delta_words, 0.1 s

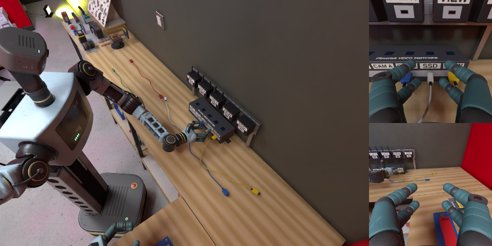R -174 777 138, 86 21 46, 47 0 -88, 44, tips 19 -30 131, 19 30 131, -19 29 131, -19 -30 131. L 103 930 686, 81 20 54, 56 0 -83, 49, tips 19 32 131, 19 -33 131, -19 -25 131, -19 24 130. Base. Camera 1852, 0 79 62, 100 0 0

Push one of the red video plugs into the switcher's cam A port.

R left 1 close 1t500500500i500500500m500500500r500500500 L left 36 up 22 away 6 cw 7 close 5t500498500i500502500m500495500r500506500 B500500500
